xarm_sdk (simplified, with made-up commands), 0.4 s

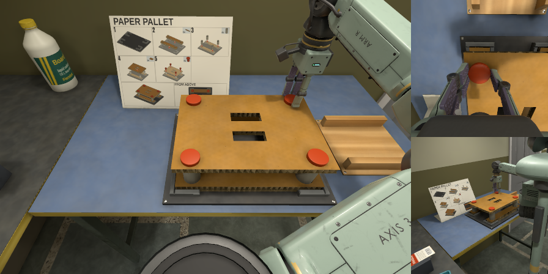R 711 -258 135, 0 0 -100, -100 0 0, 43. Base. Head 0 49. Camera 234 0 497, 66 0 -75, 0 -100 0
arm.set_servo_cartesian([711.5, -257.6, 135.2, -179.9, -0.1, -90.1])
arm.set_gripper_position(307)
base.move(0.0, 0.0, 0.0)
head.move(0.0, 48.7)

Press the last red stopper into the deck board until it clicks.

arm.set_servo_cartesian([711.6, -257.4, 136.0, -179.9, -0.2, -90.1])
arm.set_gripper_position(431)
head.move(0.1, 48.7)
